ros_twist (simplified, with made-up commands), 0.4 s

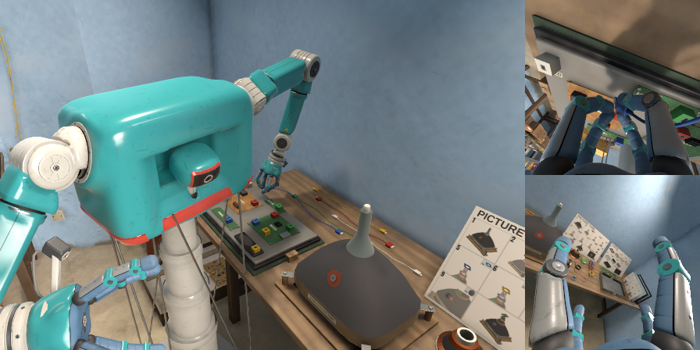R 438 -319 455, 53 84 -7, 85 -53 1, 126, tips 0 -73 123, 72 0 123, 0 72 123, -72 0 123. L -100 475 76, -21 -31 -93, 61 70 -37, 11, tips 0 19 122, 7 0 116, 0 -6 116, -18 0 122. Base. Camera 742 -454 801, -60 65 -47, 74 67 0

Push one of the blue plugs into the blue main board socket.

right_twist: {linear: {x: 0.000, y: 0.000, z: 0.000}, angular: {x: 0.00, y: 0.00, z: 0.00}}
right_gripper: {position: 0.126}
right_thumb: {thumb_x: 0.000, thumb_y: 0.000, thumb_z: 0.000}
right_index: {index_x: 0.000, index_y: 0.000, index_z: 0.000}
right_middle: {middle_x: 0.000, middle_y: 0.000, middle_z: 0.000}
right_ring: {ring_x: 0.000, ring_y: 0.000, ring_z: 0.000}
left_twist: {linear: {x: 0.031, y: -0.059, z: 0.011}, angular: {x: 0.02, y: -0.25, z: 0.07}}
left_gripper: {position: 0.000}
left_thumb: {thumb_x: 0.000, thumb_y: 0.000, thumb_z: 0.000}
left_index: {index_x: 0.000, index_y: 0.000, index_z: 0.000}
left_middle: {middle_x: 0.000, middle_y: 0.000, middle_z: 0.000}
left_ring: {ring_x: 0.000, ring_y: 0.000, ring_z: 0.000}
cmd_vel: {linear: {x: 0.000, y: 0.000}, angular: {z: 0.000}}
